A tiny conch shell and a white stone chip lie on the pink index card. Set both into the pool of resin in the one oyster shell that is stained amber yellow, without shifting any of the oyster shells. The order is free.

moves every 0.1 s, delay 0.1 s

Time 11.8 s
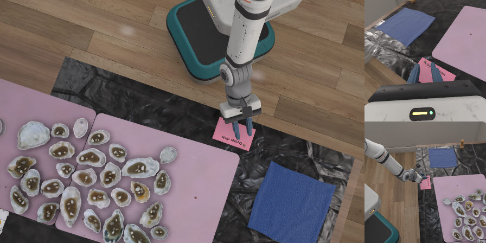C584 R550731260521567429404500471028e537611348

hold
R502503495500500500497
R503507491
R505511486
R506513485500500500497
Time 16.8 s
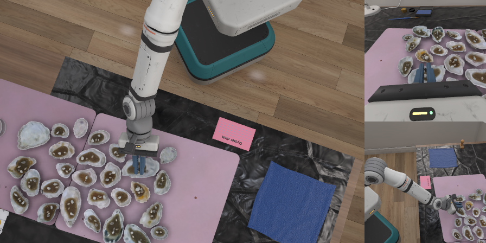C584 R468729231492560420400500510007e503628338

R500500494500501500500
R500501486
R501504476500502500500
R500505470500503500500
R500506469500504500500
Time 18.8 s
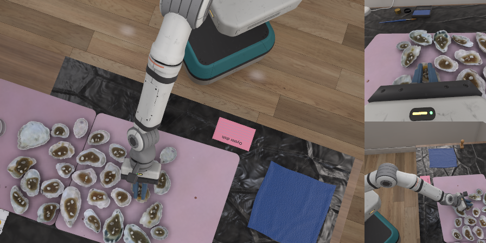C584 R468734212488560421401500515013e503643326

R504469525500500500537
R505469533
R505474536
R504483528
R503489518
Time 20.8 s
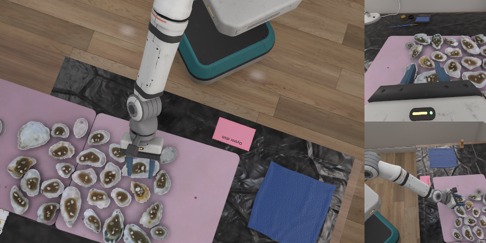C584 R470718230488560421401500515050e507623341

hold
hold
hold
hold
hold
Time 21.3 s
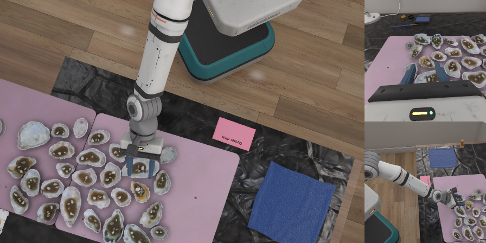C584 R470718230488560421401500515050e507623341

done
